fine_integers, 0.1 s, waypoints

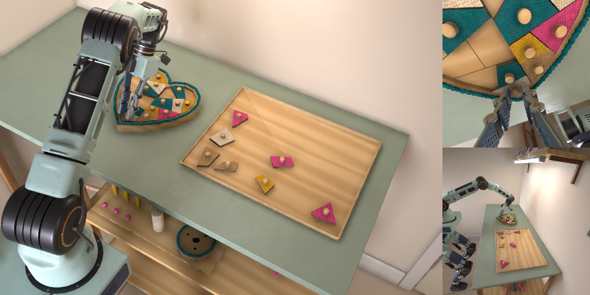R 504 228 56, -45 8 -89, -18 -98 1, 22. Base. Camera -189 -450 974, 58 30 -75, 50 -87 4
50381,22822,5613,-30043,2745,7349,2173,0,0,0

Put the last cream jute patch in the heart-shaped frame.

50381,22594,7439,-29953,2598,7448,2117,8,59,0
